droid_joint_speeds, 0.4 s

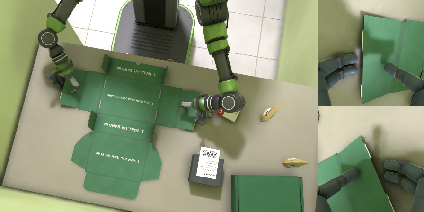R joints 19 -9 94 59 -63 62, 527 -262 14, 57 -1 -82, -32 -93 -21, 46, tips 0 -32 129, 12 31 131, -12 31 130. L joints 25 12 74 52 -103 66, 518 285 10, 13 -25 -96, -3 -97 24, 45, tips 0 32 129, 12 -31 130, -12 -31 131. Torso joints 669. Base. Camera 768 195 1383, -18 -4 -98, -19 98 0

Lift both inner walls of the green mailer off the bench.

[-0.13, -0.05, 0.10, -0.06, 0.09, 0.12, 0.73, 0.000, 0.010, -0.004, 0.000, -0.009, -0.001, 0.000, -0.011, -0.001, -0.08, -0.02, 0.11, 0.01, -0.02, 0.17, 0.73, 0.000, -0.013, -0.003, 0.000, 0.011, -0.001, 0.000, 0.008, -0.001, 0.000, 0.000, 0.000, 0.000]
